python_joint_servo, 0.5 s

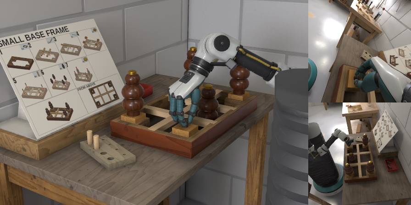R joints -2 21 123 44 -86 -31, 385 -218 87, 0 0 -100, 66 75 0, 8, tips 16 34 124, 24 57 125, 7 57 125, -10 40 60, -21 40 54. Torso joints 404. Base. Camera 178 949 566, 23 -91 -34, -97 -24 -1
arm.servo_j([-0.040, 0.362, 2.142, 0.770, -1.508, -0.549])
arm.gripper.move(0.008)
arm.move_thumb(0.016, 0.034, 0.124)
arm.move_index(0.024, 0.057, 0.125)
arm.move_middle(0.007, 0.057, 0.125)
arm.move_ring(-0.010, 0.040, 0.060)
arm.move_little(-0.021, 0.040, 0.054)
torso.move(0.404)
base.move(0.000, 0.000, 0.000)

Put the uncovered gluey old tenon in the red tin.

arm.servo_j([0.067, 0.412, 2.041, 1.004, -1.657, -0.854])
arm.gripper.move(0.000)
arm.move_thumb(0.016, 0.043, 0.122)
arm.move_index(0.023, 0.052, 0.124)
arm.move_middle(0.006, 0.053, 0.123)
arm.move_ring(-0.011, 0.041, 0.057)
arm.move_little(-0.021, 0.040, 0.052)
